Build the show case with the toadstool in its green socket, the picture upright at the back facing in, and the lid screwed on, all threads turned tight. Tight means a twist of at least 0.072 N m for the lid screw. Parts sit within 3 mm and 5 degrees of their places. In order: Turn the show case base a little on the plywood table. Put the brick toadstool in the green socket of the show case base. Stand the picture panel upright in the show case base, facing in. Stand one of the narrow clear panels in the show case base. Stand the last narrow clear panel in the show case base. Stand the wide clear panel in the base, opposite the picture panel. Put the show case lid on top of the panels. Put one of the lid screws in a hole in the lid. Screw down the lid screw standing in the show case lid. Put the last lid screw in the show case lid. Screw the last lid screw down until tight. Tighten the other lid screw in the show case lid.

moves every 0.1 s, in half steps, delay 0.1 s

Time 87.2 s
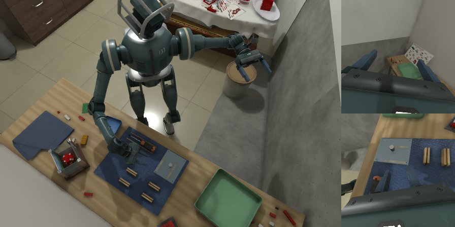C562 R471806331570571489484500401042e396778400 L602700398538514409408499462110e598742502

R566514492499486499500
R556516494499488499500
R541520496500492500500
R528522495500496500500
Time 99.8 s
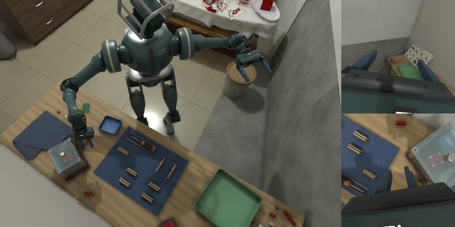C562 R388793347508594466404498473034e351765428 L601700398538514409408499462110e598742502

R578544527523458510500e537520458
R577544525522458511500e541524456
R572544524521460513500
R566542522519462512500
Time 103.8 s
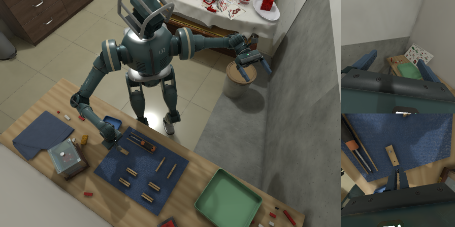C562 R416806353500600500439500421008e364764408 L602700398538514409408499462110e598742502

R420450458500490500500
R414452456500490500500
R409452454500490500500
R408454453499490501500
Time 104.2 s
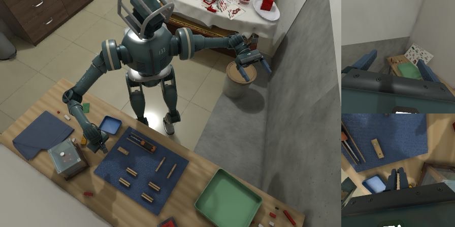C562 R398796344500600500444501417008e359755407 L602700398538514409408499462110e598742502

R409458454499490501500
R412464454499490501500
R417472458500490500500
R434480466500492500500
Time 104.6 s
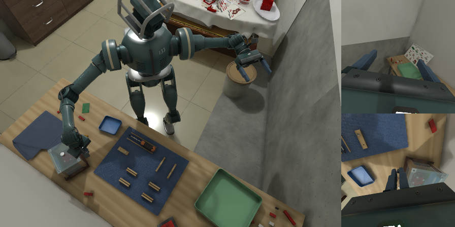C562 R379787335500600500451500413008e359748405 L601700398538514409408499462110e598742502

R455486476499494501500
R477492487
hold
hold
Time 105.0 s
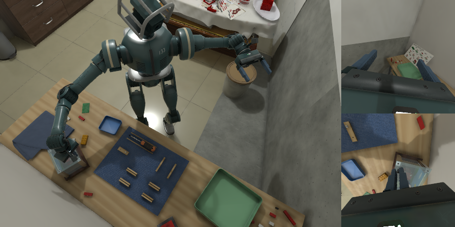C562 R371784331500600500454500411008e360746403 L602700398538514409408499462110e598742502

hold
R500504500500482500500
R500506500500460500500
R500508500500438500500
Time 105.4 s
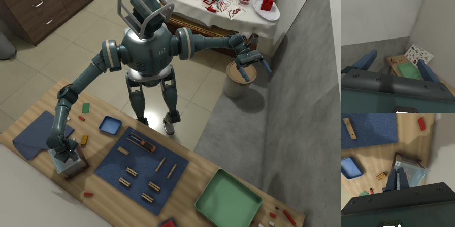C562 R371785331500600500466500406008e360746403 L601700398538514409408499462110e598742502

R500508500500422500500
R501510501500414500500
R500510500500412500500
R500510500500412500500
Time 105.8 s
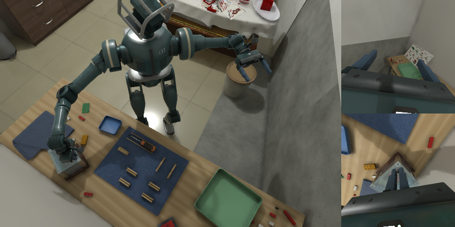C562 R371787331500600500526500403008e359746404 L601700398538514409408499462110e598742502

R500510500500410500500
R501510501500410500500
R501510501500410500500
R500510500500412500500
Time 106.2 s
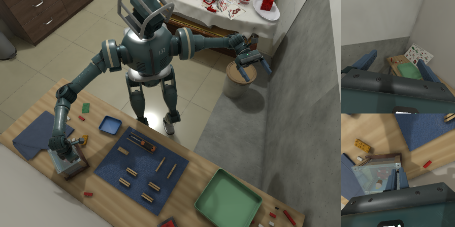C562 R371789331500600501580500440008e358745404 L601700398538514409408499462110e598742502

R501510499499418501500
R500508500499432501500
R500506500500450500500
R500502500500474500500
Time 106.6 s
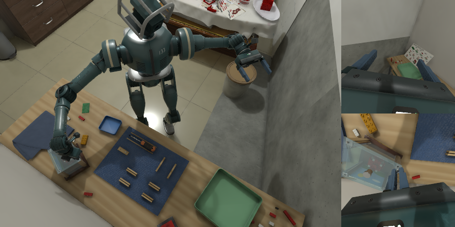C562 R371791331500600500599500485008e358745405 L602700398538514409408499462110e598742502

hold
hold
hold
R500508500501500499500
R503516500
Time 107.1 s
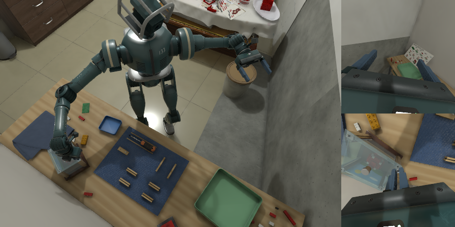C562 R371791331500600500599500489008e358745405 L602700398538514409408499462110e598742502

R504518498
R501512499
R500508500
R500508500
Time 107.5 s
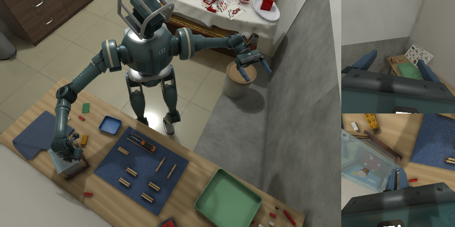C562 R371794330500600501599500489008e359746404 L602700398538514409408499462110e598742502

R500510500
R500512500
hold
hold
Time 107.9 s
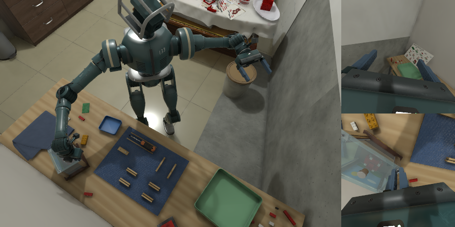C562 R372795330500600500599500489008e359746405 L602700399538514409408499462110e598742502

R500504500
R500498500
R500496500
hold
R500502500
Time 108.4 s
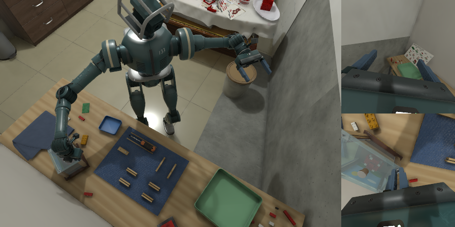C562 R371794331500600501599500489008e359746404 L602700398538514409408499462110e598742502

R500506500
R500510500
R501510501
hold
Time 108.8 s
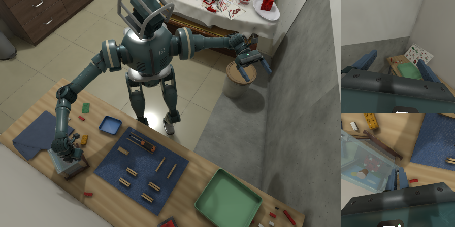C562 R371796331500600500599500489008e358746405 L601700398538514409408499462110e598742502

R501504499
hold
hold
R501502499
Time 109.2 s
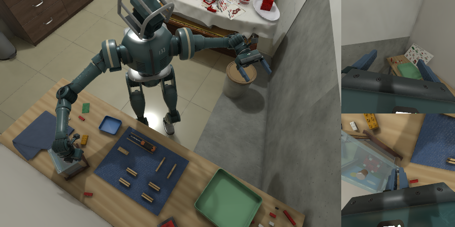C562 R371796331500600501599500489008e359746404 L601700398538514409408499462110e598742502

R500504497
R500506497
R499504499499508499500e501510501
R500502497499548499500
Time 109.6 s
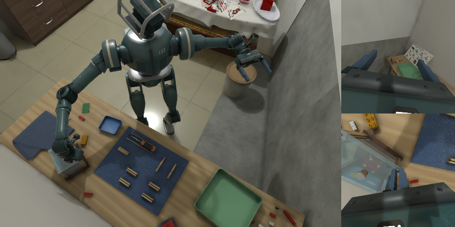C562 R371797330500600501599500487008e359747405 L601700398538514409408499462110e598742502

R500502497500592500500
R500502497500614500500
R499502499500620500500
R499502499500620500500
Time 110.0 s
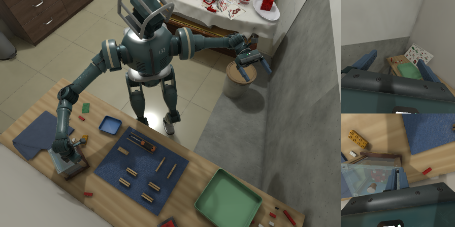C562 R371797330500600500564500423008e359748405 L602700398538514409408499462110e598742502

R499502499500620500500
R499502499500620500500
R499502499500622500500
R499502499500620500500
